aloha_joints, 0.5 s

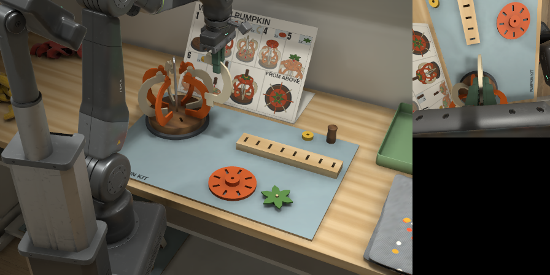R joints 20 21 81 -1 79 90, 454 -218 267, -2 0 -100, -94 34 2, 5. Torso joints 413. Camera -962 -487 1137, 77 17 -61, 20 -98 -2
[0.355, 0.363, 1.418, -0.011, 1.377, 1.569, 0.05, 0.413]

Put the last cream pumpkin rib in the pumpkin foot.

[0.127, 0.357, 1.582, 0.000, 1.209, 2.368, 0.00, 0.413]
